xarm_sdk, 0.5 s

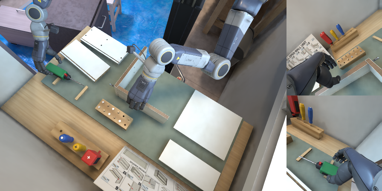R 525 -469 112, 4 31 -95, 99 -10 1, 57, tips 15 11 125, 21 83 126, 4 83 125, -12 83 122, -28 85 109. L 541 -34 193, 0 0 -100, -98 19 0, 33, tips 15 -23 124, 21 -71 125, 4 -71 125, -13 -71 122, -27 -74 109. Base. Camera 762 39 840, -35 -7 -93, -38 92 7
right.set_servo_cartesian([525.1, -469.4, 111.8, 179.6, -18.4, 84.2])
right.set_gripper_position(504)
right.move_thumb(14.9, 11.4, 124.6)
right.move_index(20.6, 83.4, 125.7)
right.move_middle(4.0, 83.3, 125.4)
right.move_ring(-12.5, 83.1, 121.7)
right.move_little(-27.9, 84.5, 108.9)
left.set_servo_cartesian([541.5, -34.5, 193.4, 179.9, 0.0, -101.0])
left.set_gripper_position(294)
left.move_thumb(15.5, -22.8, 124.1)
left.move_index(21.0, -71.1, 125.3)
left.move_middle(3.9, -70.9, 125.4)
left.move_ring(-12.8, -70.9, 121.5)
left.move_little(-27.2, -73.6, 109.1)
base.move(0.0, 0.0, 0.0)

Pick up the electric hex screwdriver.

right.set_servo_cartesian([527.1, -459.2, 73.5, 178.3, -18.5, 85.0])
right.set_gripper_position(485)
right.move_thumb(14.9, 11.8, 124.6)
right.move_index(20.9, 81.6, 125.7)
right.move_middle(3.9, 82.1, 125.3)
right.move_ring(-12.5, 82.4, 121.7)
right.move_little(-28.0, 84.2, 108.9)
left.set_gripper_position(297)
left.move_thumb(15.5, -22.6, 124.1)
left.move_index(21.0, -71.3, 125.3)
left.move_middle(4.1, -70.3, 125.6)
left.move_little(-27.7, -73.2, 109.3)
